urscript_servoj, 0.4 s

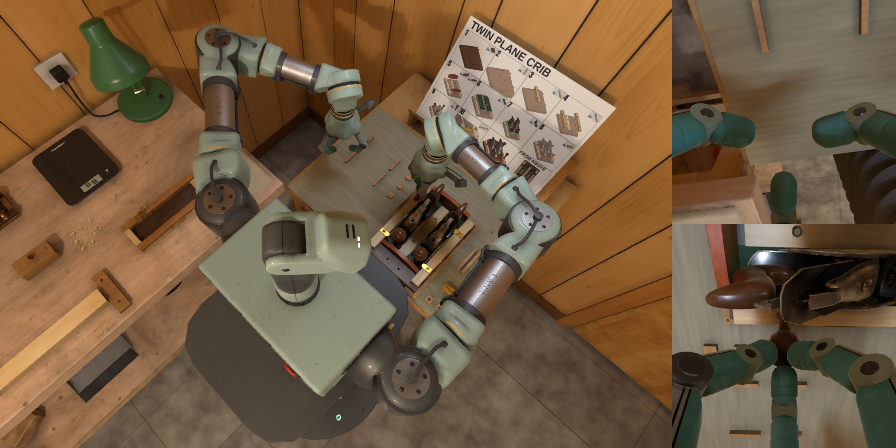R joints 88 4 -97 82 -122 99 76, 498 54 136, 0 0 -100, -88 48 0, 8, tips 0 -14 146, 10 6 146, -9 6 145. L joints 97 57 -107 118 -120 94 -37, 427 287 150, 0 0 -100, 34 -94 0, 40, tips 0 28 133, 24 -14 132, -24 -14 133. Torso joints 431. Base. Camera -53 -159 1153, 28 27 -92, 70 -72 0
servoj([1.5338, 0.0647, -1.6950, 1.4253, -2.1278, 1.7307, 1.3336]) # right
rq_move(241) # right
set_thumb([0.000, -0.014, 0.146]) # right
set_index([0.010, 0.006, 0.146]) # right
set_middle([-0.009, 0.006, 0.145]) # right
servoj([1.6891, 0.9947, -1.8680, 2.0587, -2.0978, 1.6329, -0.6500]) # left
rq_move(183) # left
set_thumb([0.000, 0.028, 0.133]) # left
set_index([0.024, -0.014, 0.132]) # left
set_middle([-0.024, -0.014, 0.133]) # left
set_torso([0.431])
set_base([0.000, 0.000, 0.0000])

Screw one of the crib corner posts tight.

servoj([1.6000, 0.0499, -1.7971, 1.4224, -1.9961, 1.6162, 0.4525]) # right
rq_move(234) # right
set_index([0.012, 0.007, 0.146]) # right
set_middle([-0.011, 0.008, 0.146]) # right
